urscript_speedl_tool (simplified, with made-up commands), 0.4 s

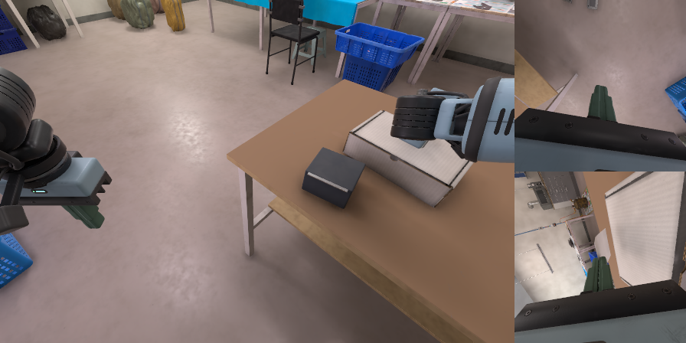R 417 314 458, 70 42 58, -33 91 -26, 0. L -269 333 202, 0 100 0, -100 0 0, 0. Base. Head 0 47. Camera 495, 0 73 68, 100 0 0

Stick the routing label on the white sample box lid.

right: speedl(in_tool([-0.007, 0.083, 0.040, 0.00, 0.00, 0.00]), a=5)
right: rq_move(255)
left: speedl(in_tool([0.000, 0.000, 0.000, 0.00, 0.00, 0.00]), a=5)
left: rq_move(255)
set_base([0.000, 0.000, 0.000])
set_head([0.00, 0.00])
